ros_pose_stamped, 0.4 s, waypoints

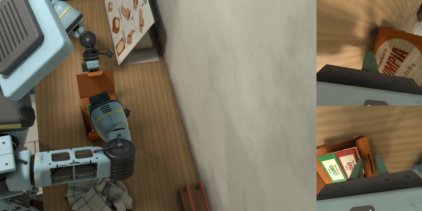R 401 -6 838, 11 -1 -99, -5 -100 0, 36. L 401 215 827, -4 -70 -71, -5 -71 70, 0. Base. Camera 246 -793 2281, 22 49 -84, 95 -30 7
right_pose: {position: {x: 0.4006, y: -0.0061, z: 0.8382}, orientation: {x: 0.998, y: -0.024, z: 0.054, w: 0.003}}
right_gripper: {position: 0.0360}
left_pose: {position: {x: 0.4006, y: 0.2149, z: 0.8272}, orientation: {x: 0.924, y: -0.033, z: -0.007, w: 0.380}}
left_gripper: {position: 0.0000}
base: {forward: 0.0000, left: 0.0000, turn_left: 0.000}

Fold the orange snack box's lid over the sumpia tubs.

right_pose: {position: {x: 0.4010, y: -0.0046, z: 0.8131}, orientation: {x: 0.998, y: -0.024, z: 0.054, w: 0.002}}
right_gripper: {position: 0.0301}
left_pose: {position: {x: 0.4003, y: 0.2056, z: 0.8249}, orientation: {x: 0.925, y: -0.032, z: -0.007, w: 0.379}}
base: {forward: 0.0001, left: 0.0000, turn_left: 0.000}
